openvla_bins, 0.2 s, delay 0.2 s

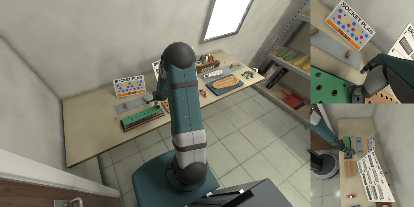R 3 -8 959, 0 62 78, -19 -77 61, 29, tips 23 16 124, 15 76 125, 6 44 74. Base. Head -23 52. Camera 1621, 0 -62 -79

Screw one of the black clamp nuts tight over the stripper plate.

137 131 126 128 131 131 59 126 127 128 128 128 128 128 128 128 128 128 128 128 128
